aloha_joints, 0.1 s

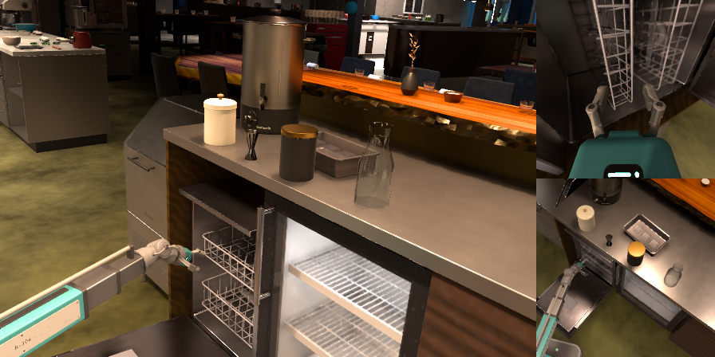R joints 3 112 93 -32 -36 -52, 889 -103 367, 79 -35 -49, -45 20 -87, 48. Torso joints 136. Camera -475 -1012 1298, 85 40 -34, 45 -89 5
[0.050, 0.112, 0.093, -0.564, -0.624, -0.913, 0.68, 0.136]

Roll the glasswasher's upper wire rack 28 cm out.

[0.078, 0.137, 0.117, -0.533, -0.607, -0.952, 0.68, 0.136]
